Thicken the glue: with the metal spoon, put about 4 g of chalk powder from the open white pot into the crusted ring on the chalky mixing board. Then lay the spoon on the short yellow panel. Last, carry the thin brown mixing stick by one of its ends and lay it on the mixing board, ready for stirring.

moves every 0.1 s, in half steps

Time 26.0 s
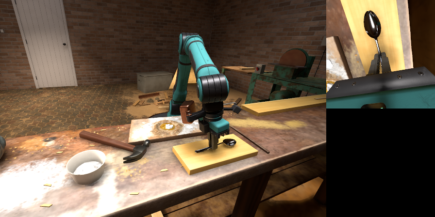C523 R552589373519598507537500407008

R501496502500500500520
hold
hold
hold
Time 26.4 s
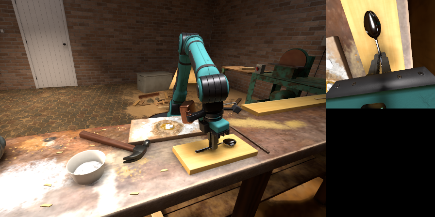C523 R552589373519598507537500407008

hold
hold
hold
R501498502
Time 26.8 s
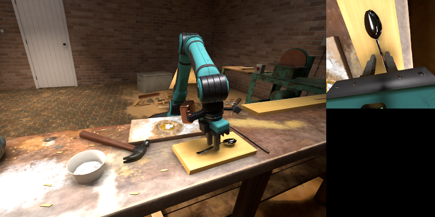C523 R552588373519598507537500407028

hold
hold
hold
hold
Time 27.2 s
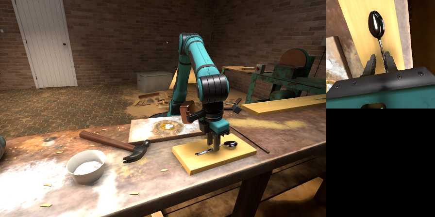C523 R552589373519598507537500407028

hold
hold
hold
hold
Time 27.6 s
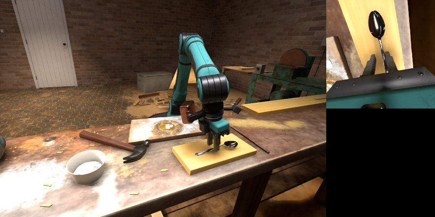C523 R552589373519598507537500407028

R501482502
R502462503500498500500
R509434504500492500500
R522420506498484501503
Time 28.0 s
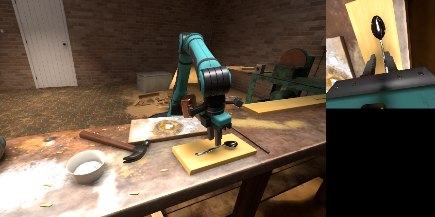C523 R553581373519598508539500408028

R549436509495464503500
R574464513490444503500
R591490515490430503500
R594496516489426504503
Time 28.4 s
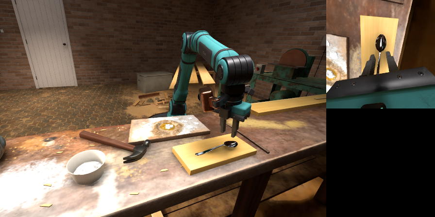C523 R566575375514599509570497428034

R594498516490426506500
R595498518490426506500
R594498516490428503500
R594498516490428503504
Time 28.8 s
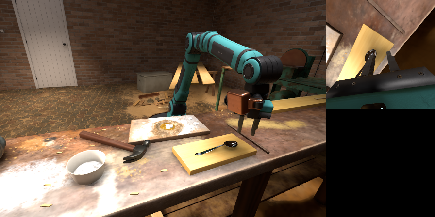C523 R584575378507600507595496469038

R593496514489428504500
R593500514489428504500
R590510514490430503500
R583528513490436503500
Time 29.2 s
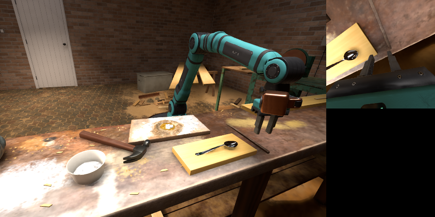C523 R601576380501600503599499516038

R560552510492454502500
R534568508496474500503
R513566502499490498500
R504550503
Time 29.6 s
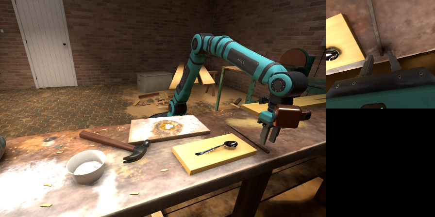C523 R607589381500600500595500532041

R501526502
hold
hold
hold
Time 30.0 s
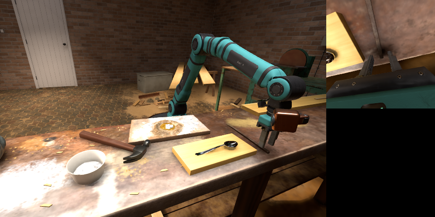C523 R607591381500600500595499532041

hold
hold
hold
hold
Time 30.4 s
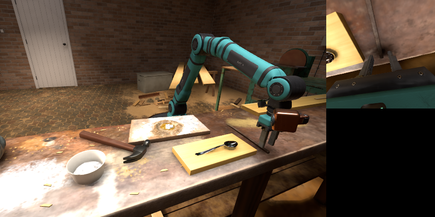C523 R607591381501600500595499532041

hold
hold
hold
hold
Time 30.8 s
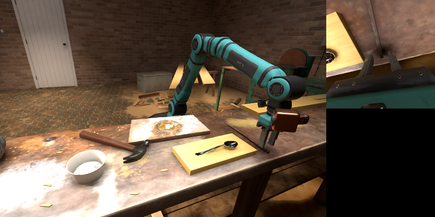C523 R607591381501600500595499532041

hold
hold
R499508503498500501491
R500518504498500501487
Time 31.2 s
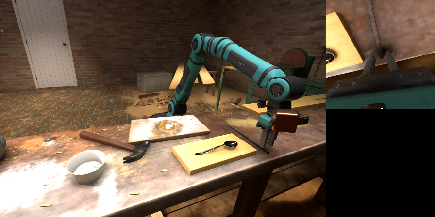C523 R607592381500600500595500532028

R500526504
R499526503
hold
R499506503
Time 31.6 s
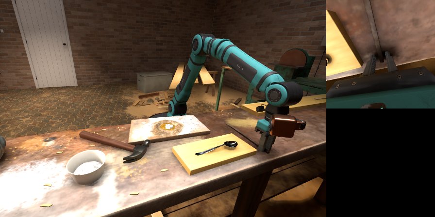C523 R607596382500600499595500532028

hold
R501498502500500500472
hold
hold
